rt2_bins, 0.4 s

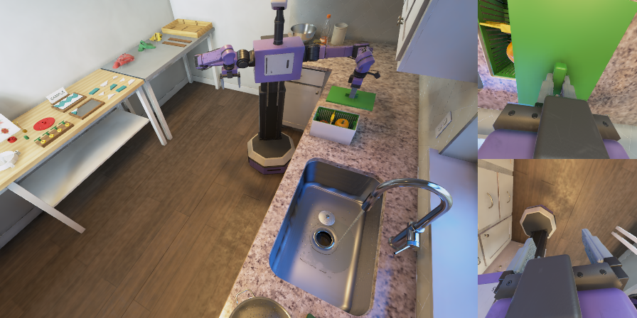R 324 -335 1160, 0 0 -100, 0 -100 0, 94. L 487 386 1133, 0 0 -100, -87 48 0, 19. Base. Camera 1607 -272 1945, -64 -3 -76, 3 100 -7

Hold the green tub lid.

0 128 128 128 128 128 128 0 128 128 128 128 128 128 255 128 128 128
